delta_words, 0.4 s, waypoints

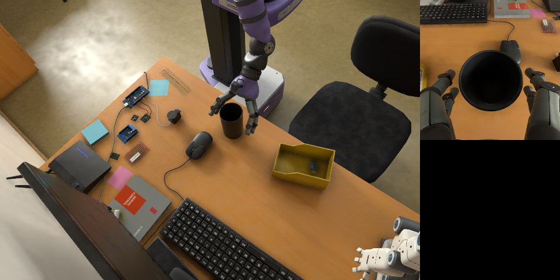R -37 856 528, -42 69 -59, -82 0 58, 122, tips 19 -69 147, 18 70 147, -18 73 147, -18 -69 147. Camera 923, -11 87 47, 99 13 0

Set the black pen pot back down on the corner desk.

R right 4 up 12 away 6 open 2t500499500i500501500m500497500r500499500
